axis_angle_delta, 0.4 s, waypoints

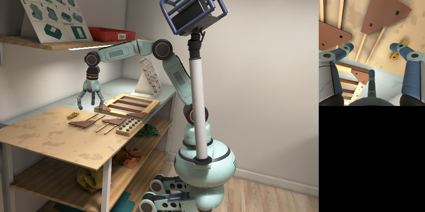R 506 156 82, 0 0 -100, 99 -13 0, 95, tips 0 -56 147, 48 28 146, -48 28 147. Base. Camera -142 1296 534, 23 -92 -31, -95 -27 12

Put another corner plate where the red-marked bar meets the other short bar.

position: -1.0 7.8 0.2; rotation: 0.01 0.00 1.00 28.3; gripper: 9.6; thumb: 0.0 -0.1 0.0; index: 0.1 0.1 0.0; middle: 0.0 0.0 0.0
base: 0.0 0.0 0.0
